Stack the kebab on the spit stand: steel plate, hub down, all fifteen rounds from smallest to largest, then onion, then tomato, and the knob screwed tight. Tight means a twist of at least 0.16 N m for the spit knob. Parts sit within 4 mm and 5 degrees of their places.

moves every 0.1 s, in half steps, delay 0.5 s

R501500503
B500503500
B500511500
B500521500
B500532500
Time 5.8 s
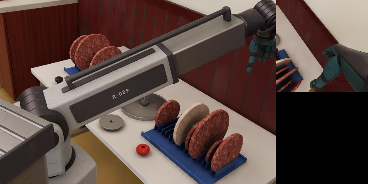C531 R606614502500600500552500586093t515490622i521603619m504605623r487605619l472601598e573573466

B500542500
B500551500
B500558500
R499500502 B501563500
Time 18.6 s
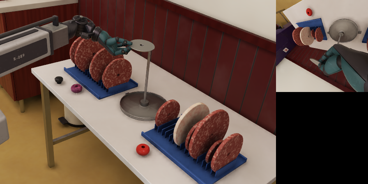C531 R499632566593469480532595501000t515545621i520559622m503561623r488561618l473559608e433621559

R506500505
hold
R502500501499500497500
hold
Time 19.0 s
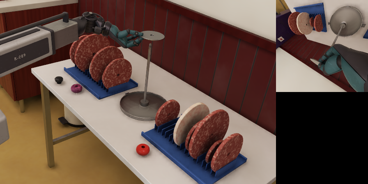C531 R511627580593463495537593499000t515545621i520559622m503560623r488561618l473559608e441619565

hold
R495508497504498497500
R489518495506498496500
R491524495
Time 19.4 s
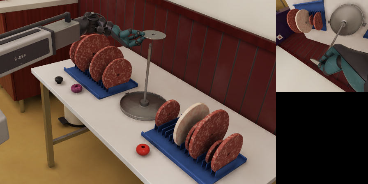C531 R512627582593463497537593499000t515545621i520559622m503560623r488561618l473559608e442620566

R497522496
R501522498
R503520499
R502520501
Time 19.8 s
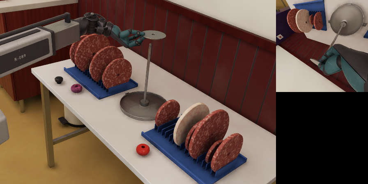C531 R512628581593462497538593500000t515545621i520559622m503560623r488561618l473559608e442621565

R502522501
R500528500
R500540500
R502562501
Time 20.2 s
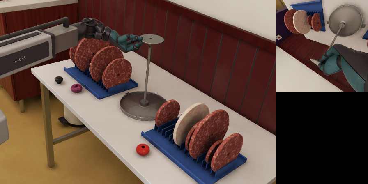C531 R510632581592461497539592501000t515545621i520559622m503560623r488561618l473559608e440625564

R506586501t503528484i500485495m502489496r500498500l500497500
R504598500t502525485i500482494
R501608503501500503500t504534478m501494497
R501602503t505524483m500494497r500498500l500498500
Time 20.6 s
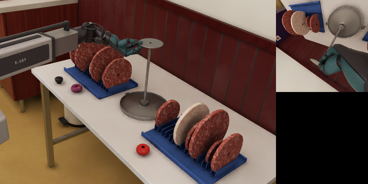C531 R510638581592461497539592501000t515545621i520559622m503560622r488561618l473559608e440630564

R502596501t505522485i499487495l500499500
R503580499t505522485i498486495
R503540499t500491504i499504501m499502502r500501501l500498500
Ri499501500m500499502r500498501
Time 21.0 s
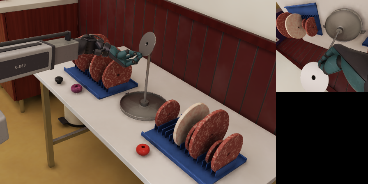C531 R511650580592460497540592502000t517547620i521556621m504557622r488560618l472558608e441643564

R500500500t500492504m500498501
R502500501500500500500m500496500r500496500
R502492501r500496500
R502476501i500501500r500496500
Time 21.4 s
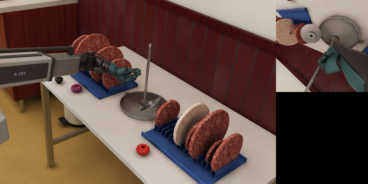C531 R511673581592461497540592502000t515553618i522558622m504555621r488557618l472556607e441659565

R500462500
R500454500m500499500
R502450501i500503501
R503450499t502513494i500498500m500496498r500502500l500501500
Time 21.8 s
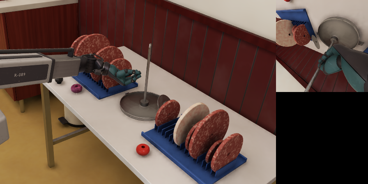C531 R511674581592461497539592502000t515544622i521559622m504553623r488555619l472554607e441660565

R503448499t504526485i499490497m501492496
R500450500t506533478i499483494m501489494r500501500
R502450501t504527481
R502450501t504524483
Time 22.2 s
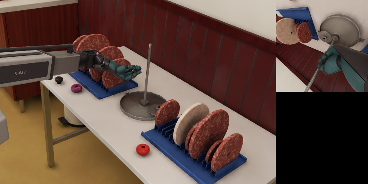C531 R510667581592461497539592502000t515544622i521560622m504552623r488552619l472554607e441654565

R502448501t505522485m501496498
R500448500
R500450500
R502450501l500499500
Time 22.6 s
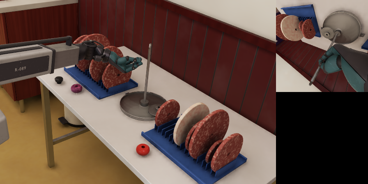C531 R511656581592461497539592502000t516554618i520561622m504548621r488553619l472555607e441645565

R502450501
R502450501
R502450501
R502450501
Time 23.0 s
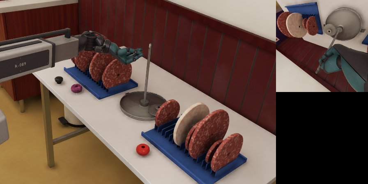C531 R511645581592461497539592502000t515556617i520562622m504545620r488553619l472555607e441636564

R502458501
R502470501
R502482501
hold
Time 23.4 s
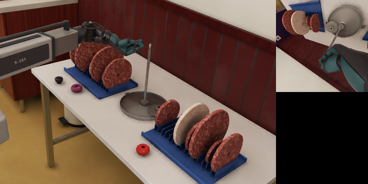C531 R511635581592461497539592502000t515556617i520562622m504545620r488553619l472554607e440627564

hold
hold
hold
hold
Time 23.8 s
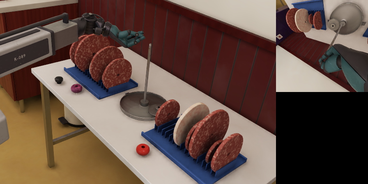C531 R511626581592461497539592502000t515556617i520562622m504545620r488553619l472554607e441620564

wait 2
R501512489511504505500t505520485m501497498l500501500
R500524478522506514500t502505495i500492498m500507501r499509502l499508501
R499538466538512522500t500477505i500510501m498526505r499518502l497520501
R501548458549516527500t499460506i500519501m498540505r500527500l499527499
R507554456552518531500t499460506i500519501m499532503l501523497
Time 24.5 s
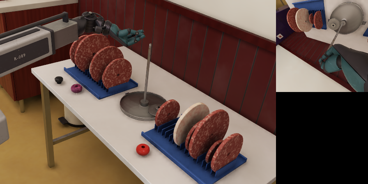C531 R511625581592461497539592502000t515556617i520562622m504545620r488553619l472554607e440619564

R514558455553520532500t499472501i500513499m501516498r501511499
R520562461554522530500i500505499r500506499
R525564463554524530500t500496499m501501499
R530566468553524532500
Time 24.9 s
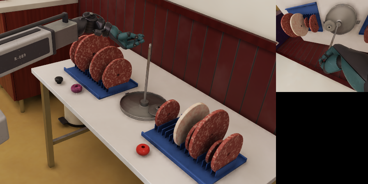C531 R511628577594467490534593511000t516555617i521563623m504547619r487557620l471558608e441619561

R532566472553526532500
R537568481552526531500r500501500
R539568486552528531500
R541568494552530531500
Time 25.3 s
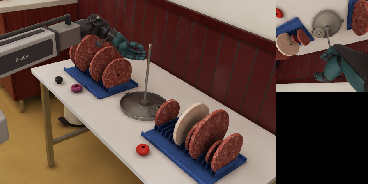C531 R513643566594500467517587547055t515513623i521582623m503583623r488581620l472585606e446618553

R541568498549530532500
R542570506549530532500
R544568511547530531500
R545568518547532531500
